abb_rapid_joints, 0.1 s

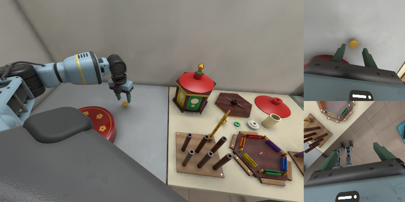R joints 131 64 -85 124 -73 102 -119, 389 -290 282, 1 1 -100, 0 -100 -1, 110. L joints 88 69 -73 98 80 -84 42, 473 439 64, 0 0 -100, 25 -97 -1, 52. Torso joints 430. Base. Head 34 46. Camera 168 45 541, 57 39 -72, 56 -83 0
T_ROB_R: MoveAbsJ [130.7,64.4,-85.1,123.5,-72.9,101.9,-118.8], vmax, fine, tool0;
T_ROB_R: g_MoveTo 110.0;
T_ROB_L: MoveAbsJ [88.4,69.4,-73.2,97.8,80.2,-84.4,42.0], vmax, fine, tool0;
T_ROB_L: g_MoveTo 51.9;
Set_torso [429.9];
Set_base [0.0,0.0,0.0];
Set_head [34.2,46.1];

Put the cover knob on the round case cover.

T_ROB_L: MoveAbsJ [87.4,69.2,-73.4,97.7,79.2,-82.9,42.1], vmax, fine, tool0;
Set_base [0.1,0.1,0.0];
Set_head [34.1,46.0];
